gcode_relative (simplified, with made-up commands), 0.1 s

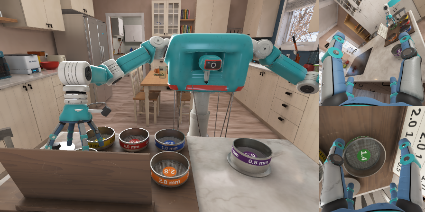R 621 -459 94, 32 2 -95, 70 -68 22, 126, tips 0 -73 123, 73 0 123, 0 73 123, -73 0 123. L 415 401 339, 47 -88 -9, -88 -47 -3, 126, tips 0 73 123, 73 0 123, 0 -73 123, -73 0 123. Base. Camera 1006 -193 375, -93 -7 -35, -7 100 0

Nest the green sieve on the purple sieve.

T1 G91 G1 X-0.9 Y-0.1 Z-7.0 A0.0 B0.0 C-0.5 S126.1
